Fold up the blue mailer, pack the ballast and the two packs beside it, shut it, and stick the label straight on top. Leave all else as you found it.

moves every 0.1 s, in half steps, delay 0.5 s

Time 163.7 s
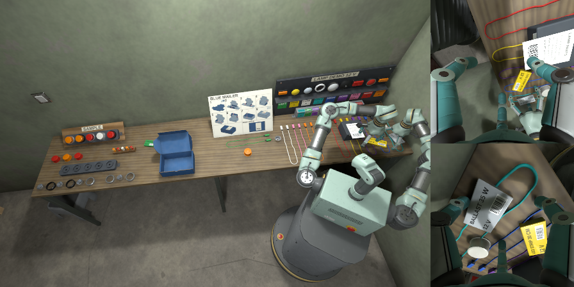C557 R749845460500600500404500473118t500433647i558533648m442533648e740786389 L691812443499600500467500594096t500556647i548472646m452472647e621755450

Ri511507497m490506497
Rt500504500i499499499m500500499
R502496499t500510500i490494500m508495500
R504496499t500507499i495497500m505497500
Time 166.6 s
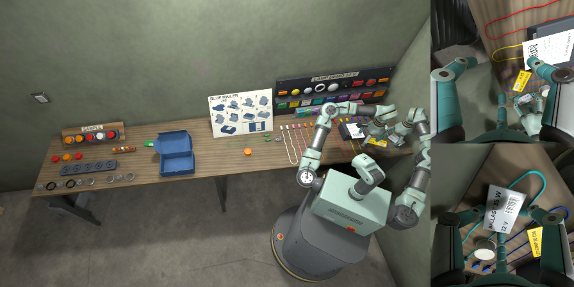C557 R752845461500600500404500473060t500460646i533521646m468516646e737787392 L691812443499600500467500594096t500556647i548472646m452472647e621755450

R491446489 Lt500499500i499501500m501500500
R485420481 Lt500496500i494503500m505503500
R480396465 L512496506502510499500t500499500i500500501m501500500
R478380451i490487496m505497499 L539498517503530497500t500497500i494503500m506503500
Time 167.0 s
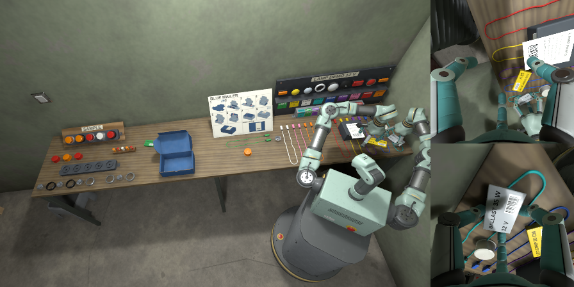C557 R752845461500600500404500473060t500460646i533520646m469517645e737787392 L691812443499600500467500594096t500556647i548472646m452472647e621755450

R480376437500504500500 L565500527505548496500t500500499i501499500m499500500
R484380426500506500500 L579502531505560493500t500500499
R488386418500508500500 L582504532505564493500t500501500i503499500
R490392411497508500500 L579506531507564492500
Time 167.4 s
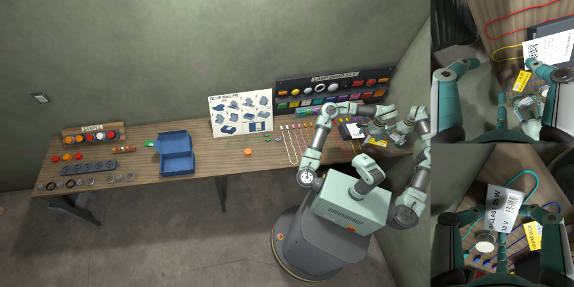C557 R751837460500600500404500473060t500460646i534519646m469517645e739780389 L691812443499600500467500594086t500552647i543475646m456475647e621755450

R491396402497510500500 L575516530506560495500
R492402394498510501500i489487496m503497499 L570532526505550496500
R493422408e528464429 L567562523503542500500
R495452440500504500500 L566592521501536502500
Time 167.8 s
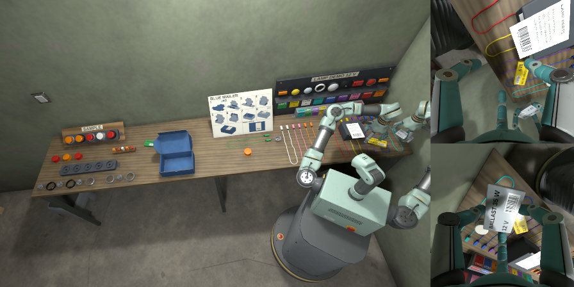C557 R749817450500600501403500475060t500460646i535519646m470517645e746767378 L701812447502600502493498600085t500551646i543475647m457475647e631757445

R497478474 L552594517501530502500
L530564512
L509526505
hold
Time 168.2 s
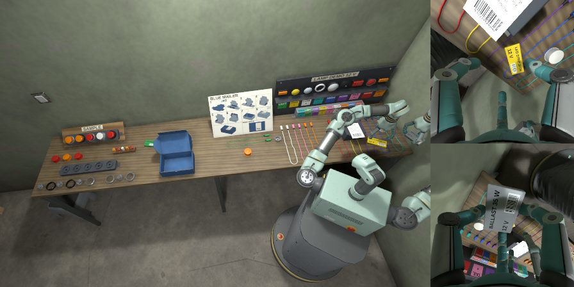C557 R748800434500600500402500481060t500460646i535519646m470517645e752757363 L714816452505600503525496597086t500551647i544475647m456475647e643763439

Rm502497500
hold
hold
hold
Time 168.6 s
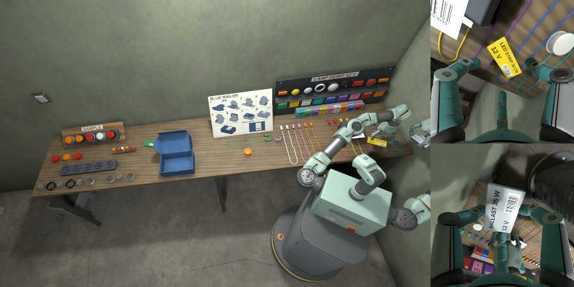C557 R748797429500600500402500482060t500460646i535519646m470517645e753757361 L723830455504600502540496592086t500551647i544475647m456475647e652773434

hold
R496498501 L493498498
hold
L493498498
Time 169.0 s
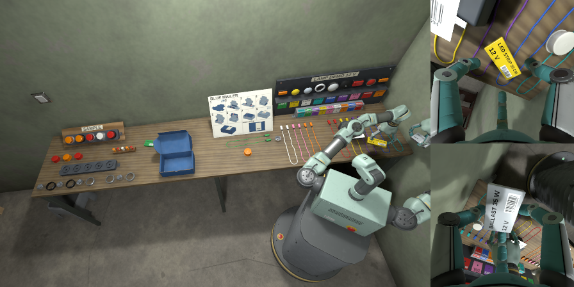C557 R748796429500600500402500482060t500460646i535519646m469517646e753756361 L723830455504600503540496591086t500551647i544475647m456475647e652773434

R497496500
hold
hold
Ri489488497m502499500 L499526498498500504500t500499500i499500500m501500500
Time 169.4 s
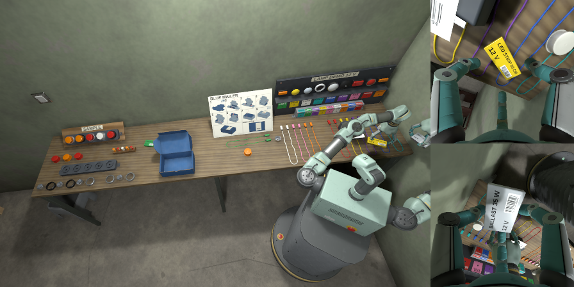C557 R748797429500600500402500482060t500460646i535519646m469517646e753757361 L723830455504600503540496591086t500551647i544475647m456475647e652773434

L502554499496500508500t500495500i494503500m506503500
L502572496495500509500t500499500i499500500m501500500
L499566496
Rt501511498 L495552497
Rt501510498i490489497m501499500 L493538498
L493522498
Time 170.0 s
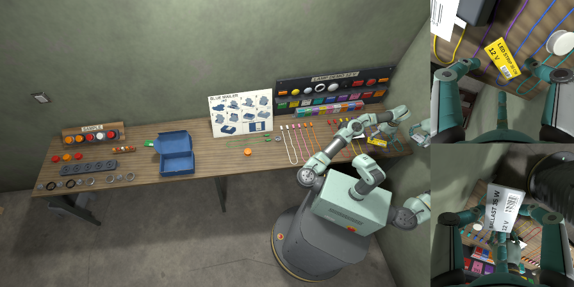C557 R748796429500600500402500482061t500460646i535519646m469517646e753757361 L723832456503600502540497592085t500551647i544475647m456475647e654776432

hold
L495502497
Lt500496500i497502500m503502500
Li496503500m504503500
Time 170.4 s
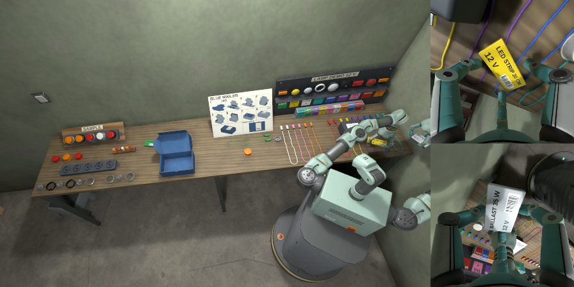C557 R748797429500600500402500482061t500461646i535519646m469517646e753757361 L724843455500600500540500592083t500550647i543475647m457475647e657783430

Rt501509498i491490497 L492498496t500492500i490506499m510506499
Lt500488498i485509497m516509497
Lt500501500i502499500m499499500
hold
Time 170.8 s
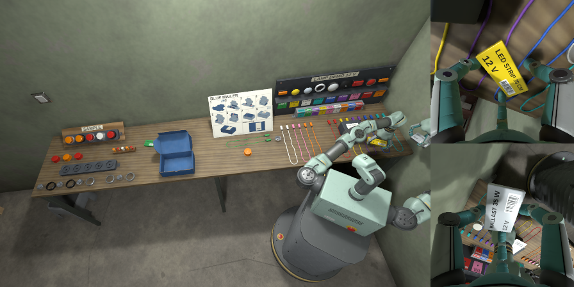C557 R748796429500600500402500482061t500460646i535519646m469517646e753757361 L724845456500600500540500592083t500550647i543475647m457475647e658784430

Lt500506500i510495501m490496501
Lt500498500i501500500m497499500
Rm501500500 Li498501500m500501500
Lm503501500
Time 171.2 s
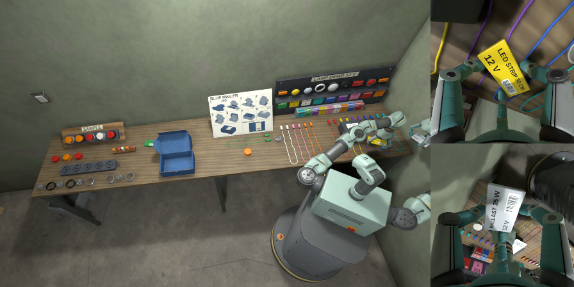C557 R748797429500600500402500482061t500460646i535519646m469517646e753757361 L724845455500600500540500592062t500542646i532481645m468481645e657784431

Li498501500m503501500
Lm503501500
Lm502501500
Lm501501500
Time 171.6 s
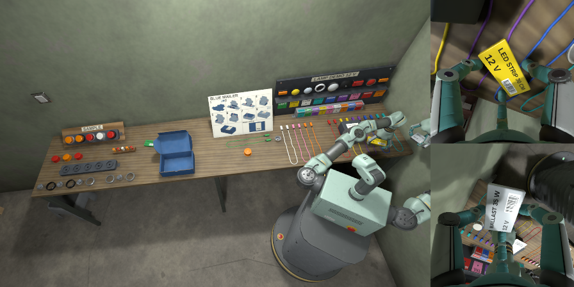C557 R748797429500600500402500482061t500460646i535519646m469517646e753757361 L724845455500600500540500592075t500545646i540477646m460477646e657784431

Lt500496499i495503499m505503499
Lt500491499i489506498m510506498
Lt500488498i485509497m514508497
Lt500489498
Lt500486497i491508497m509509497
Lt500485497i494509498m506509498
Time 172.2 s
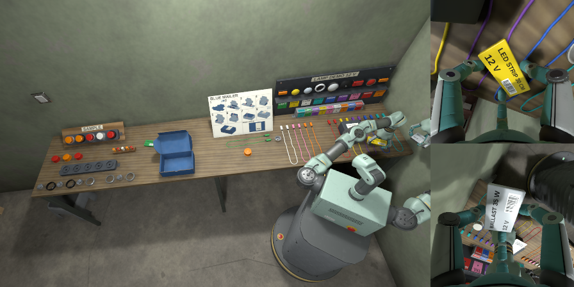C557 R748797429500600500402500482061t500460646i535519646m469518646e753757361 L724845455500600500540500592068t500542646i536479646m464479646e657784431

hold
Lt500487497i495510498m505510498
Li491508497m508508497
hold
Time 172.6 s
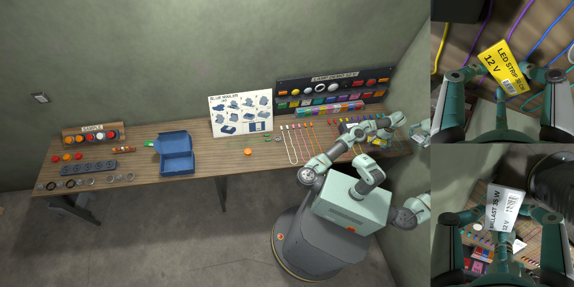C557 R748797429500600500402500482061t500460646i535519646m469518646e753757361 L724845455500600500540500592054t500540646i527481645m473481645e657784431

hold
hold
Li495509497
L492496496
hold
hold
L492498496
Li495509498m505509498
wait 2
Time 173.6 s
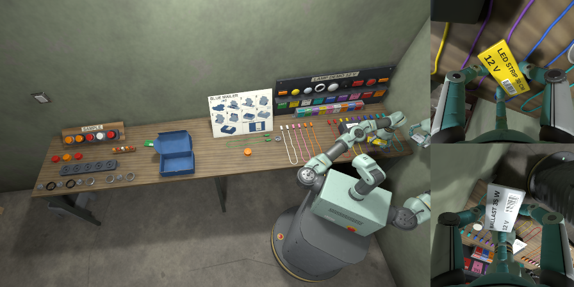C557 R748797429500600500402500482061t500460646i535519646m469518646e753757361 L724845455500600500540500592053t500540646i525481645m474481645e657784431

L489478496
L485456491
L479414483
L472384474
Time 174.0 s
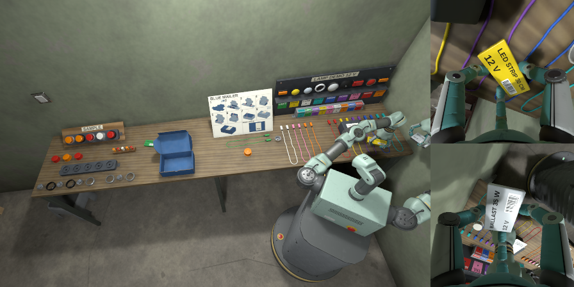C557 R748797429500600500402500482061t500460646i535519646m469518646e753757361 L724845455500600500540500592053t500540646i526481645m474481645e657783431

L453370471i496510497m505510497
L432378470
L405404471
L386426473498498501500
L373452469
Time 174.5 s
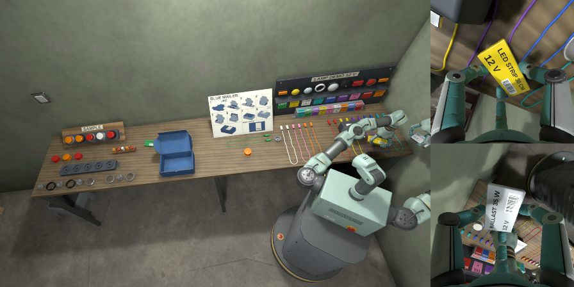C557 R748797429500600500402500482061t500460646i535519646m469518646e753757361 L722837454500600500540500592053t500540646i526481645m474481645e653775434

L367472458m504510498
L366490441500498500500
L366502423e392498551
L389508425i493507498m507507498e418506538
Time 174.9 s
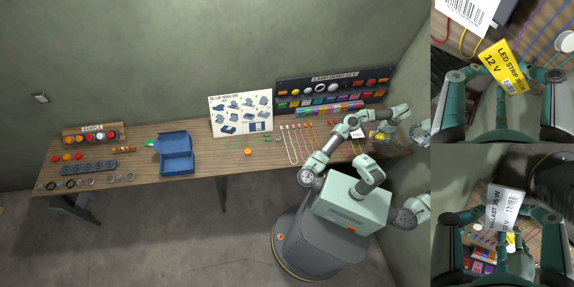C557 R748796429500600500402500482061t500460646i535519646m469518646e753757361 L711818449500600501540499592053t500540646i526482645m474482645e638760442

L429506450498498501500
hold
L491500492
hold
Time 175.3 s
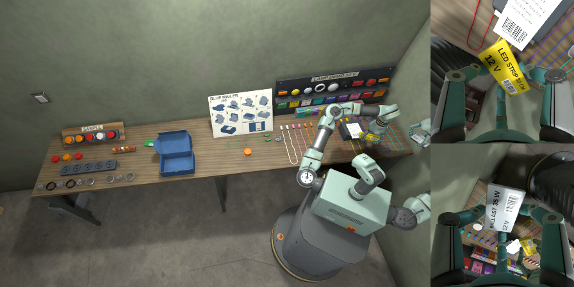C557 R748797429500600500402500482061t500460646i535519646m469518646e753757361 L690814442500600501539499592053t500540646i526482645m474482645e618754451

hold
hold
B499502501
B497507502
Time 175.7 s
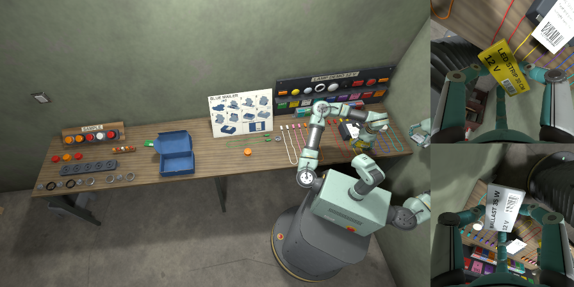C557 R748796429500600500402500482061t500460646i535519646m469518646e753757361 L679815434500600501538499592052t500540646i525482645m475482645e611755454

B495512503
B494517505
B492521507
B490526508
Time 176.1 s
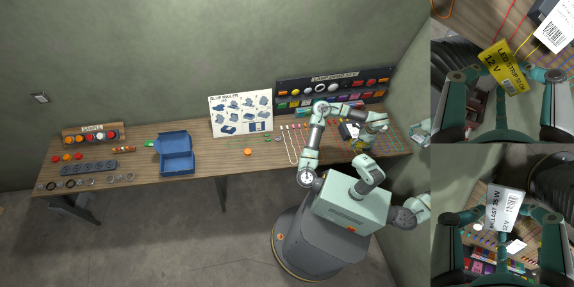C557 R748797429500600500402500482061t500460646i535519646m469518646e752757361 L679815434500600500538500592052t500540646i524482645m475482645e611755454

B487531509
L497498497 B486536511
B484539512
B483543513
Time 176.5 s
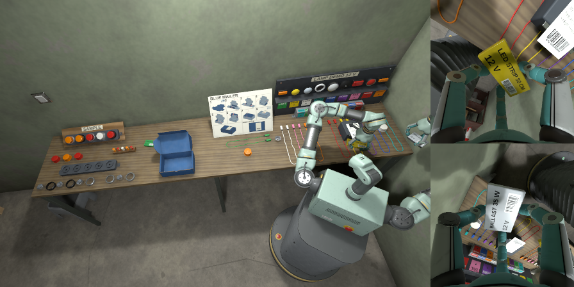C557 R741796432500600500402500480061t500460646i535519646m469518646e745756364 L672815435499600500537500593052t500540646i524482645m475482645e602755455

B481547515
B479551516
B478554517
B477558517
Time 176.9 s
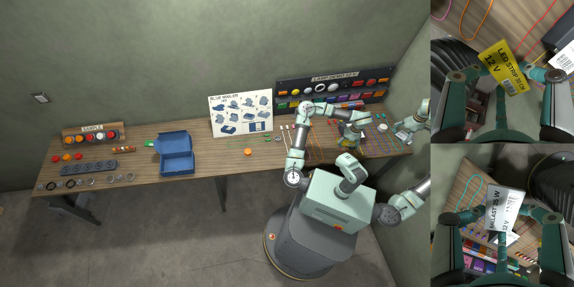C557 R724797437500600500403500478061t500460646i535519646m469518646e729757370 L655815438499600500534500594052t500540646i524482645m475482645e584755456

B475561519
B474563519
B473565520
B473567521
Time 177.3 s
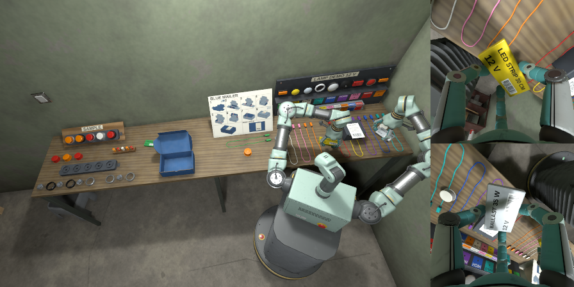C557 R698797444500600500404500473061t500460646i535519646m469518646e705757377 L629815442499600500530500595052t500540646i524482645m475482645e556755457

B472568522
B471570522
B470571521
B470572522
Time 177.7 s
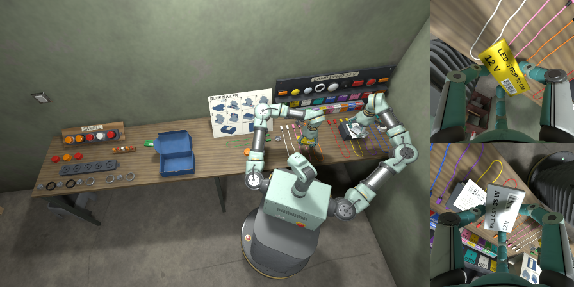C557 R665796451500600500405500468061t500460646i535519646m469518646e675757385 L596815446500600500525500597052t500540646i524482645m475482645e522755456

B470572522
B471572522
B471571522
B471570522
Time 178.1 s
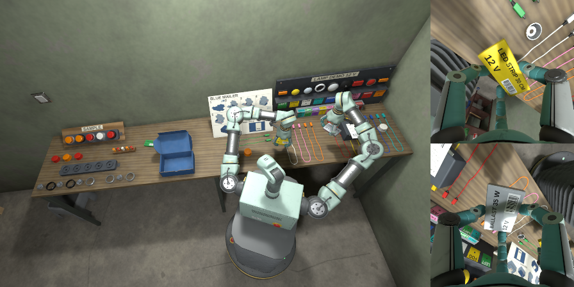C557 R627797457500600500407500462061t500460646i535519646m469518646e641757392 L558815447499600500519500598052t500540646i524482645m475482645e483755453

B471569522
B472568521
B472567520
B473565520
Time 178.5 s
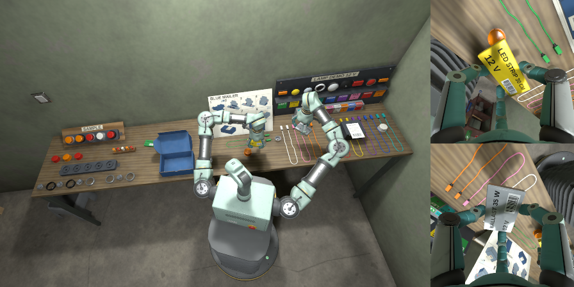C557 R587796460500600500410500457061t500460646i535519646m469518646e605757396 L519815446500600500513500599052t500540646i524482645m475482645e444755447

B475563519
B476560519
B477557517
B478553517
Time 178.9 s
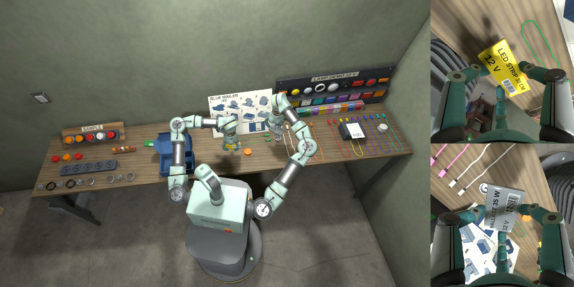C557 R548796461500600500413500451061t500460646i535519646m469518646e571757398 L481815443500600500506500600052t500540646i524482645m475482645e407755439

B480550515
B481546514
B483542513
B484538512
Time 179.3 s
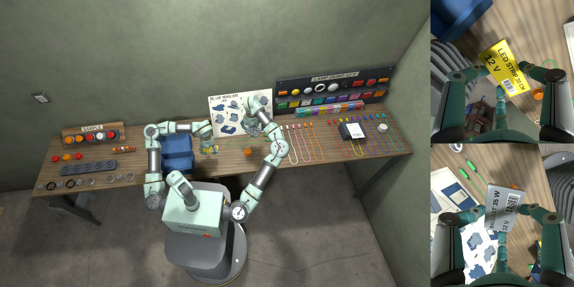C557 R513796460500600500416500446061t500460646i535519646m469518646e540757399 L448815438500600500501500600052t500540646i524482645m475482645e375755431

Li495508497m505508497 B486534511
B488530509
B490525508
B492521506
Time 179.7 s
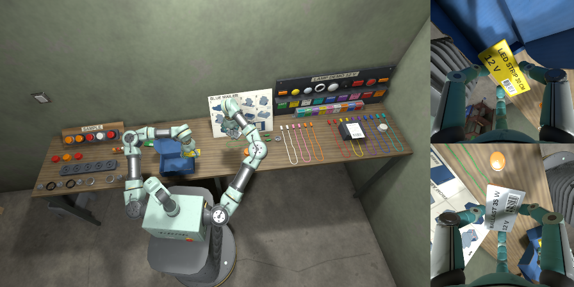C557 R486796457500600500418500443061t500460646i535519646m469518646e517757398 L422815433500600500496500600052t500540646i524482645m475482645e350755422

B494516505
B496511503
B498505502
hold
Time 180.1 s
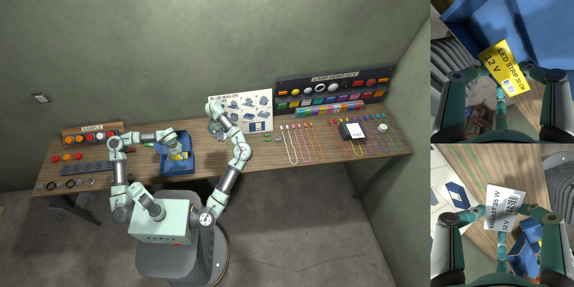C557 R468796455500600500420500440061t500460646i535519646m469518646e501757396 L404815429500600500493500600052t500540646i524482645m475482645e334755417

hold
hold
hold
hold
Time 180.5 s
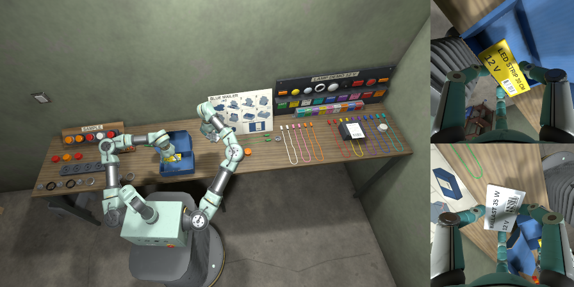C557 R460796454500600500421500439061t500460646i535519646m469518646e495757396 L396815427500600500492500600052t500540646i524482645m475482645e328755414

R491508482500484500500 L505542506
R486524470500468500500 L514588514500502500500
R482536458500456500500 L516620513
R481538457500452500500 L511616507
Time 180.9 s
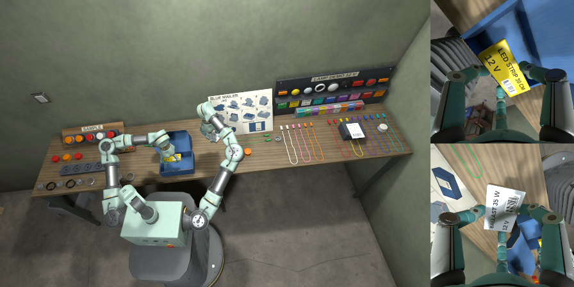C557 R461797454500600500421500439061t500460646i535519646m469518646e496757396 L397815427499600500492500600052t500540646i524482645m475482645e328755414

R480538452500452500500 L501598502
R478536451500450500500 L499580498
R478536451500450500500 L497558497502500499500
R478536453500450500500 L499538498
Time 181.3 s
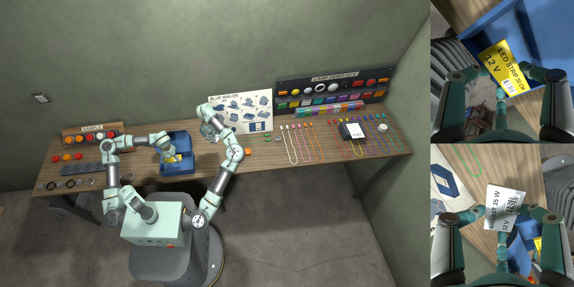C557 R459799451500600500427500431061t500460646i535519646m469518646e498759395 L398823428499600500493500600052t500540646i524482645m475482645e330762417

R481538454499452498500 L499520498
R481536457499454498500
R487524467499466498500 L497500497
R491512482
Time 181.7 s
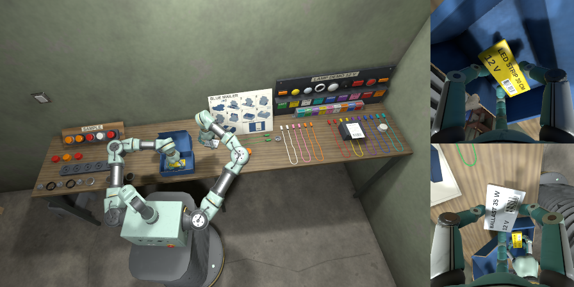C557 R456806444500600501449501414061t500460646i535519646m469518646e503762393 L399840429499600500493500600052t500540646i524482645m475482645e331772420

Lt500486497i496509498m504508498
hold
hold
Li494507498m505507498
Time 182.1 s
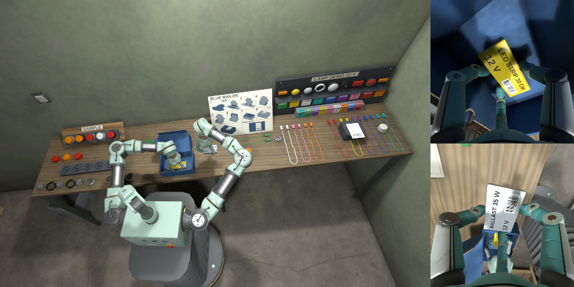C557 R453813437501600500475500403061t500460646i535519646m469518646e506766392 L399844429500600500493500600052t500540646i524482645m475482645e331774421

hold
R497494497 L500498500
L501498502
hold
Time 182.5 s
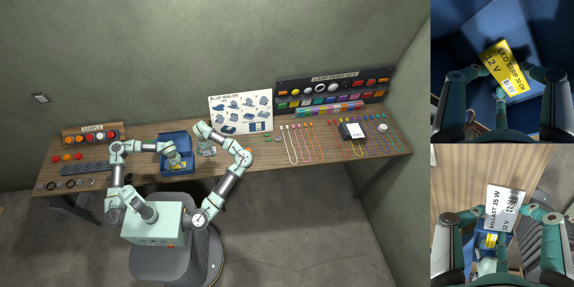C557 R453814436501600500480500402061t500460646i535519646m469518646e506766392 L399844429500600500493500600052t500540646i525482645m475482645e331774421

hold
L499496498
hold
R497496497
Lt500489498i495506498m505506498
Lt500495499i498503499m502503499
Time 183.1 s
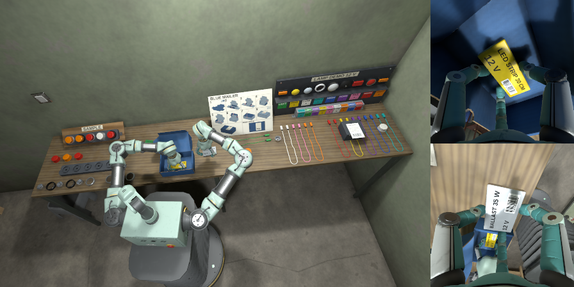C557 R453814436501600500480500402061t500460646i535519646m469518646e506766392 L400844430500600500493500600052t500540646i524481645m475481645e331774421

Lt500501500i501500500m499500500
Lt500502500i502499500m498499500
Lt500502500i503499500m497499500
hold
Lt500502500i502499500m498499500
Lt500504500i509497501m492497501
Li510498501m491498501
Lt500500499m492499501
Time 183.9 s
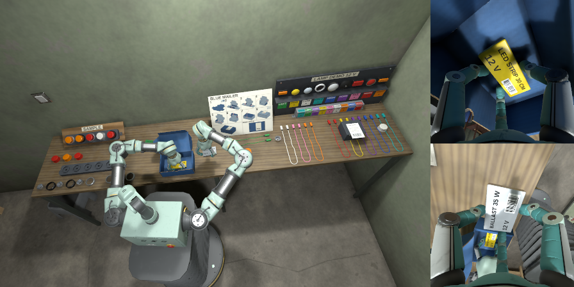C557 R453813436501600500480500402061t500460646i535519646m469518646e506766392 L400844430500600500493500600057t500543647i526480645m474480645e331774421

Lt500499500i506499501m494499501
Lm496499501
Lt500501500i503499500
hold
